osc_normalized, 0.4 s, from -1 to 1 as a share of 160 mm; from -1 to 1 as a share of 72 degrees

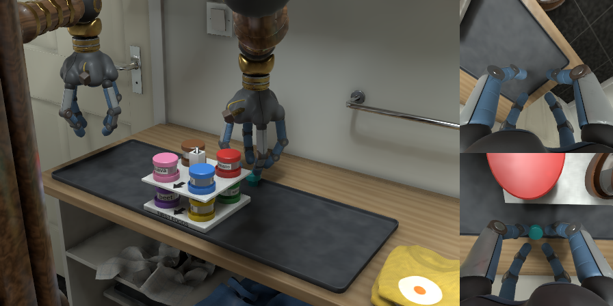R 669 -16 61, 0 0 -100, 74 67 0, 44, tips 0 -33 179, 35 3 180, 0 30 179, -30 0 178. L 541 347 123, 0 0 -100, -100 9 0, 62, tips 0 41 179, 41 0 178, 0 -40 179, -40 0 178. Base. Camera -342 -539 571, 80 46 -39, 50 -86 1

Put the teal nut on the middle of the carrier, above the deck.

[-0.030, -0.005, 0.075, 0.000, 0.000, 0.000, 0.48, 0.000, 0.009, 0.000, -0.027, -0.015, -0.005, 0.000, 0.000, 0.000, 0.000, 0.000, 0.000, -0.003, 0.000, 0.000, 0.000, 0.000, 0.000, 0.37, 0.000, 0.000, 0.000, 0.000, 0.000, 0.000, 0.000, 0.000, 0.000, 0.000, 0.000, 0.000, 0.000, 0.000, 0.000]
